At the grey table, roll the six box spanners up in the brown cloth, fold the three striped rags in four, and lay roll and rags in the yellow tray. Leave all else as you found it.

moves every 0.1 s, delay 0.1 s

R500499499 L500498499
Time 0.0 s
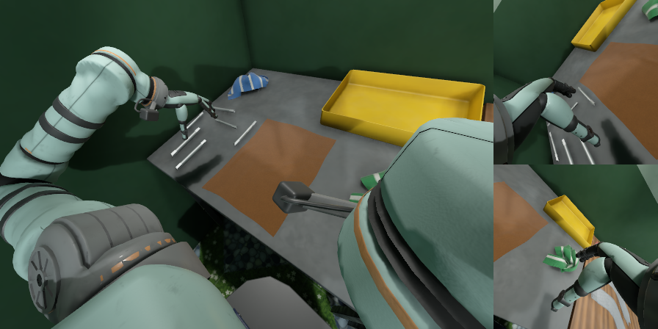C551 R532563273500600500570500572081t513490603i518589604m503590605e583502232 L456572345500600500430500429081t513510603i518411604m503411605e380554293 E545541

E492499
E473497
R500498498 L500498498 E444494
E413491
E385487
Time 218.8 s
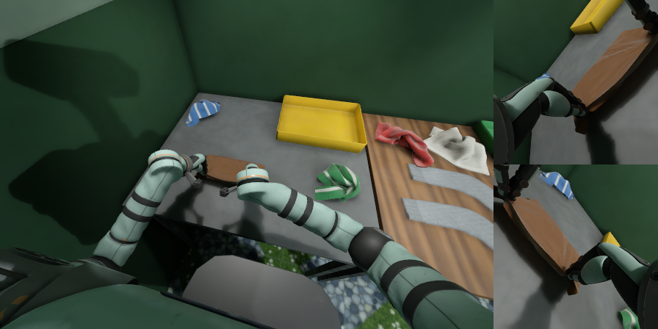C554 R504634327501600506508494600000t512537604i518541605m502541605e567603266 L461634338502600506468506405000t513466606i519457606m504464605e414616255 E514549

R500509496499500500500 L500510496499500500500
R500508497 L500509498
R501508499498500501500e502498503 L500508499498500501500
R501508500 L501507500498500501500
R501507501498500500500 L501506501498500501500
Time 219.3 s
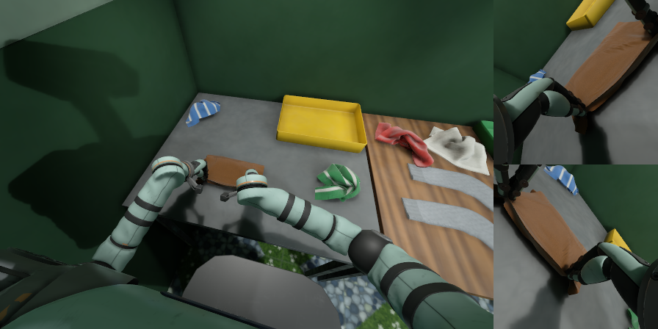C554 R503640326500600504508496600000t512537604i518541605m502541605e568604266 L460640337501600503468504405000t513466606i519457606m504464605e414616253 E514549

R501506500498500500500 L501506500
R501505500498500500500 L501505500499500500500
R501503500 L500503500499500500500
R501501499 L500501500
R501500499 L501500499
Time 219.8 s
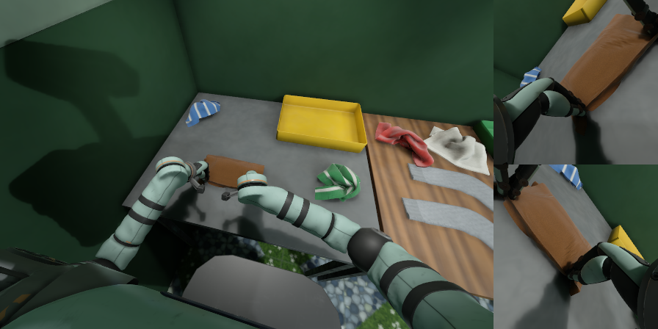C554 R503644326500600500508500600000t512538604i518541605m502541605e567603266 L460644337501600500468501405000t513466606i519457606m504464605e415616254 E514549

hold
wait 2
Rt505529483i497480488m502490494 Lt504463481i496523488m501508495
Rt503513493i499494497m501500498 Lt502481491i498508496m500497498
Rt501493500i500508500m501510500 Lt500502498i499494499m500487501
Rt501485501i500513501m501512500 Lt499511499i499488500m500484501
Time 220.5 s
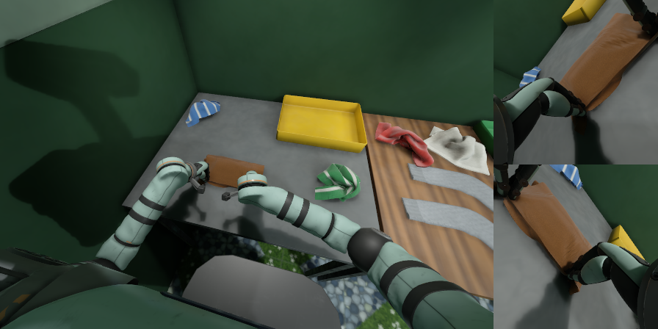C554 R503644326500600500508500600000t512538604i518542605m503542605e567604266 L460644337501600500468501405000t513466606i518456606m504463604e415616254 E514549

Rt501483501i499515500m501512500 Lt499514499i500487499m500485501
Ri499510499m500507500 Li500491499m500489500
Rt500496500i499503499m500502500 Lt500504500i500498500m500496500
hold
Rt500501500
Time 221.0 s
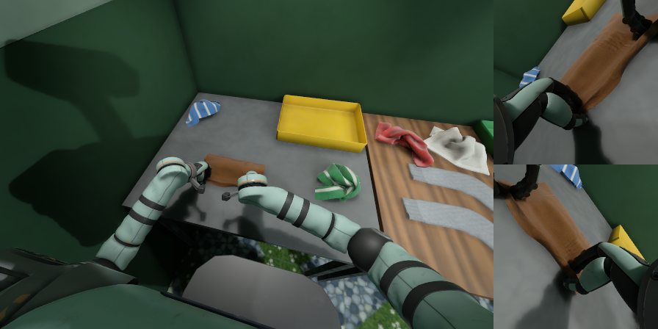C554 R504644326500600500508500600022t513522604i518556605m503556605e567604266 L460644337501600500468501405021t512478604i518443605m503444605e415616254 E514549

Rt500501500
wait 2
R501497498 L500496499
R501494498 L500494499
R500490498 L501490498
R501487498500499500500 L502487497
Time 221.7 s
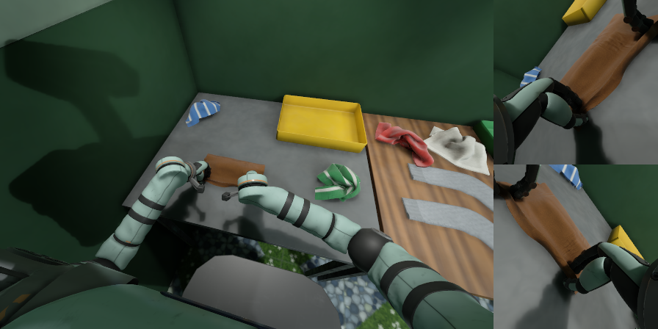C554 R504643326500600500508500600020t513523604i517556605m504555605e567604266 L460643337500600500468501405020t513477605i518445606m503445605e415616254 E514549

R506484496501497500500 L502485496
R512482495501495500500 L504483494502499500500
R520481494502491501500e529494500 L507482492504499499500
R526480493503487501500e540490499 L509482490505499498500
R530480492504485500500e544488497 L510483489505498498500
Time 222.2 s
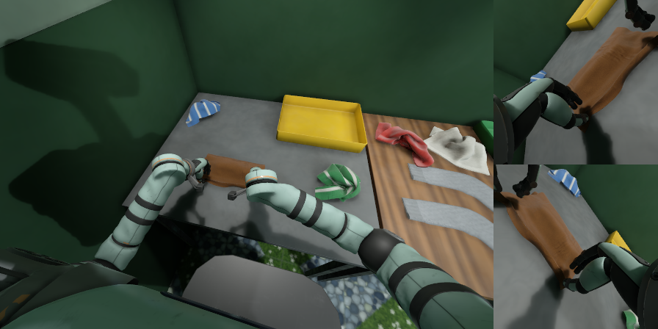C554 R509635324500600502499498600020t513523604i517556605m504555605e575603265 L462635335501600504469504405020t513477605i518445606m503445605e415616254 E514549

R532480493504485500500 L510484490506498499500
R532483496504485501500 L510487491506499499500
R530487499505484502500 L511489493506499498500
R528491502505485503500 L512492495506499498500
R527494505505485503500 L512495496506499498500
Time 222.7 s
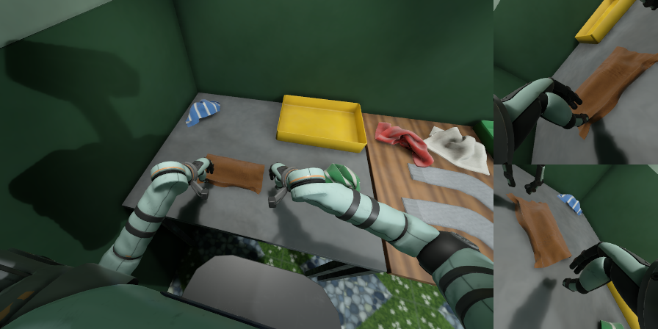C554 R525626322496599511470489595020t513523604i517556605m504555605e599595261 L467628331504599515472515405020t513477605i518445606m503445605e418618249 E514549

R526496506506485504500 L512496497505499499500
R526497507506486504500 L512496498505499499500
R526497507506486504500 L513496498506499498500
R525496507507485504500 L512497498506499498500
R523496507506486504500 L511497497505499498500
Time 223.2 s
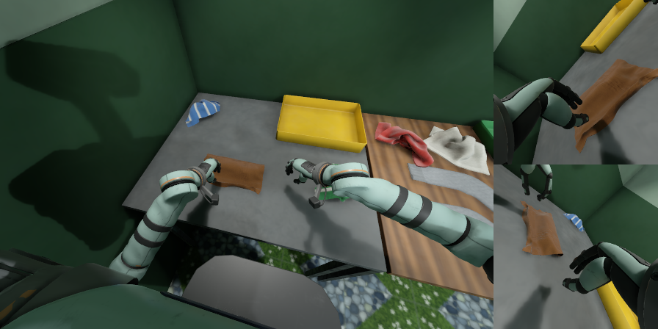C554 R539624326485597519446476581020t513523604i517556605m504555605e616583253 L474626330507596525475526407019t513477605i518445606m503445605e422620245 E514549

R520497506505488504500e515467503 L509497498505500499500
R514497505504491503500 L506497499504500499500
R509497503503495501500 L504498499
R504498501
L500499499501500500500
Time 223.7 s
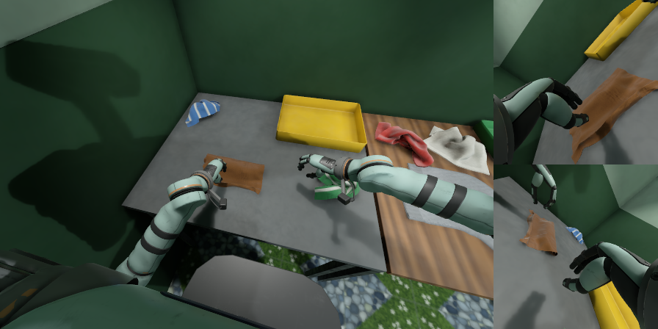C554 R549623330476594524433466566020t513523604i517556605m504555605e623569253 L479625330509594532476534409019t513477605i518445606m503445605e424621243 E514549

R499498499
hold
hold
hold
R498499499
R497499499 L499499499
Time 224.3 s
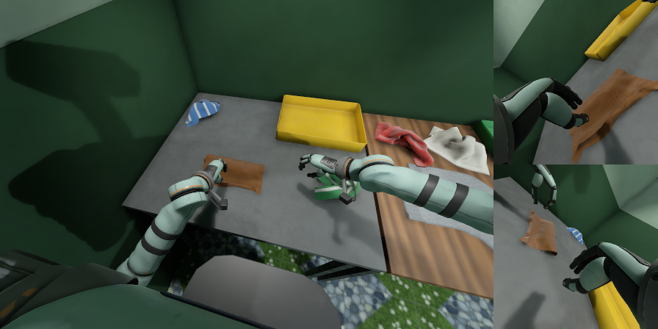C554 R549623330476594524433466566020t513523604i517556605m504555605e624568254 L479625330509594533476534409019t513477605i518445606m503445605e424621243 E514549

hold
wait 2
Lt503499500i500497500
Lt521491498i501482501m500491503
Lt538474489i503457493m500473504
Lt540459475i504447482m500447495
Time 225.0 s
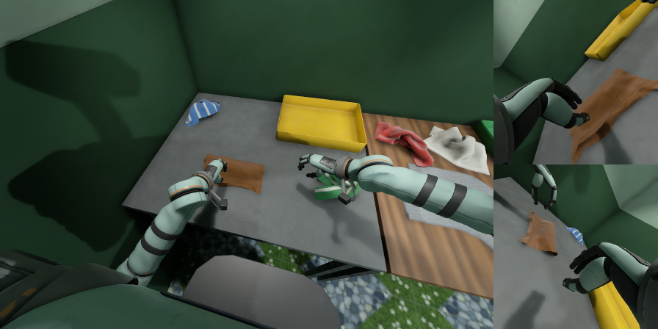C554 R549623330476594524433466566020t513523604i517556605m504555605e623569254 L479625330509594533476534409021t518475605i518440606m503443606e424621243 E514549

Lt521451465i503458480m500440481
Lt499457467i502476483m500455478
Lt490474479i501489490
Lt491489491i501494493
Lt494496499m500497496
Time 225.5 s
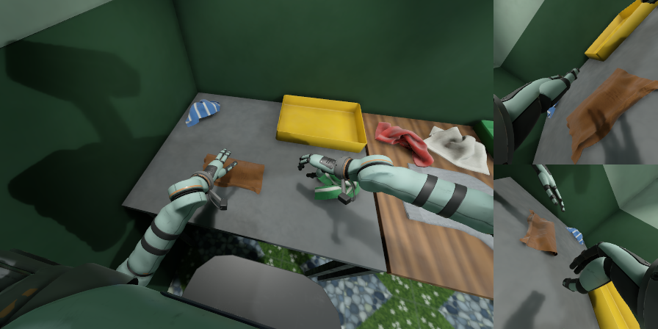C554 R549623330476594524433466566020t513523604i517556605m504555605e623569254 L479625330509594533476534409026t553417565i522383585m503374589e424621243 E514549

L499500500t496498500
L500503501
L501508503t499499499
L502513505501500499500i500500501
L503517506502500499500
